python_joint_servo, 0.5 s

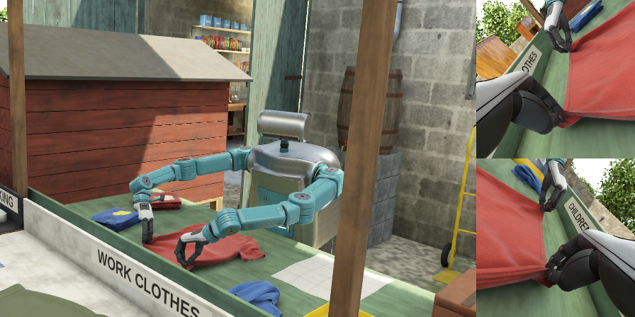R joints 97 21 -82 42 120 -54 -55, 728 -116 41, 10 18 -98, 45 87 21, 0, tips 16 44 122, 23 55 125, 4 53 124. L joints 98 22 -84 43 121 -53 -55, 727 122 40, 10 -18 -98, -46 86 -21, 0, tips 14 -42 122, 17 -55 125, 4 -53 124. Torso joints 167. Base. Camera 1670 1305 718, -68 -70 -20, -72 69 6
right.servo_j([1.697, 0.360, -1.437, 0.727, 2.088, -0.935, -0.968])
right.gripper.move(0.000)
right.move_thumb(0.016, 0.044, 0.122)
right.move_index(0.023, 0.055, 0.125)
right.move_middle(0.004, 0.053, 0.124)
left.servo_j([1.705, 0.380, -1.466, 0.744, 2.115, -0.922, -0.967])
left.gripper.move(0.000)
left.move_thumb(0.014, -0.042, 0.122)
left.move_index(0.017, -0.055, 0.125)
left.move_middle(0.004, -0.053, 0.124)
torso.move(0.167)
base.move(0.000, 0.000, 0.000)

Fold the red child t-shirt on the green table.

right.servo_j([1.710, 0.330, -1.441, 0.740, 2.064, -0.919, -0.918])
right.move_thumb(0.018, 0.064, 0.113)
right.move_index(0.020, 0.039, 0.117)
right.move_middle(0.004, 0.047, 0.121)
left.servo_j([1.719, 0.343, -1.471, 0.742, 2.095, -0.910, -0.924])
left.move_thumb(0.018, -0.063, 0.113)
left.move_index(0.019, -0.038, 0.117)
left.move_middle(0.005, -0.048, 0.122)
